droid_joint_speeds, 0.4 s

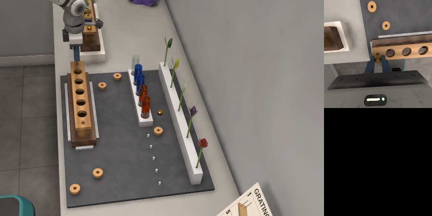R joints -32 32 104 0 44 32, 505 281 151, 0 0 -100, 0 -100 0, 19. Torso joints 562. Base. Camera 480 -999 1154, 21 68 -70, 98 -20 9

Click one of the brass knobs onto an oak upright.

[0.00, 0.00, 0.01, 0.00, -0.01, 0.00, 1.00, 0.000, 0.000, 0.000, 0.000]
